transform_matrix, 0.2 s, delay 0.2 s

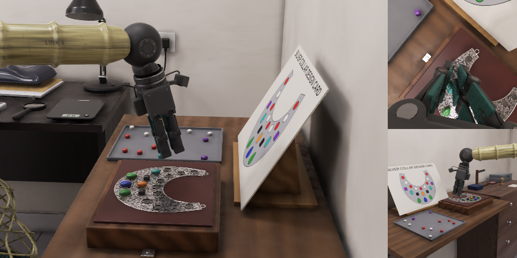R 837 -284 951, 21 14 -97, 54 -84 -1, 12. Base. Camera 1123 -1292 1380, -21 91 -35, 97 23 1
matrix: 0.817 0.538 0.210 0.837 0.518 -0.843 0.144 -0.284 0.255 -0.009 -0.967 0.951; gripper: 0.012
base: 0.000 0.000 0.000

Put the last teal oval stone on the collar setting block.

matrix: 0.933 0.267 0.241 0.848 0.259 -0.964 0.063 -0.392 0.249 0.004 -0.969 0.946; gripper: 0.008
